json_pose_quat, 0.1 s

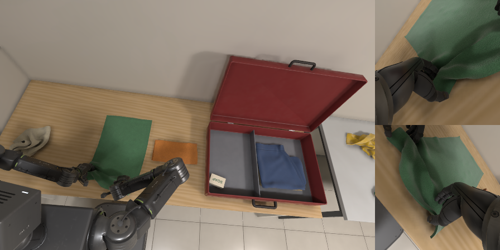R 272 -91 803, -23 -6 -97, 94 24 -24, 39, tips 12 13 105, 17 64 105, 4 64 105, -11 64 102, -23 64 92. L 319 105 802, -20 3 -98, -96 17 20, 46, tips 13 -10 105, 18 -69 105, 3 -68 105, -10 -67 102, -23 -69 92. Base. Camera 105 -328 1965, 45 -7 -89, 7 -99 12
{"right": {"position": [0.272, -0.091, 0.803], "rotation": [0.074, -0.610, -0.783, 0.094], "gripper": 0.039, "thumb": [0.012, 0.013, 0.105], "index": [0.017, 0.064, 0.105], "middle": [0.004, 0.064, 0.105], "ring": [-0.011, 0.064, 0.102], "little": [-0.023, 0.064, 0.092]}, "left": {"position": [0.319, 0.105, 0.802], "rotation": [0.066, 0.641, -0.760, -0.079], "gripper": 0.046, "thumb": [0.013, -0.010, 0.105], "index": [0.018, -0.069, 0.105], "middle": [0.003, -0.068, 0.105], "ring": [-0.010, -0.067, 0.102], "little": [-0.023, -0.069, 0.092]}, "base": [0.000, 0.000, 0.000]}

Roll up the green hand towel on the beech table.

{"right": {"gripper": 0.036, "thumb": [0.013, 0.015, 0.105], "index": [0.018, 0.064, 0.105], "little": [-0.023, 0.066, 0.092]}, "left": {"position": [0.315, 0.104, 0.801], "rotation": [0.061, 0.642, -0.761, -0.073], "gripper": 0.047, "index": [0.018, -0.071, 0.105], "middle": [0.003, -0.069, 0.105], "ring": [-0.011, -0.068, 0.102]}}
